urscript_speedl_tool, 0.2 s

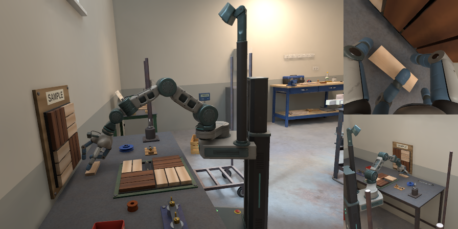R -427 415 1060, -54 84 -9, -16 0 99, 155, tips 0 -87 158, 41 0 158, 0 87 158, 13 0 136. Base. Camera 467, -1 19 98, 100 6 0

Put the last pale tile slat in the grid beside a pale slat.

speedl(in_tool([0.003, 0.004, 0.005, 0.00, 0.00, 0.00]), a=5)
rq_move(8)
set_thumb([0.000, 0.000, 0.000])
set_index([0.000, 0.000, 0.000])
set_middle([0.000, 0.000, 0.000])
set_ring([0.000, 0.000, 0.000])
set_base([0.000, 0.000, 0.00])
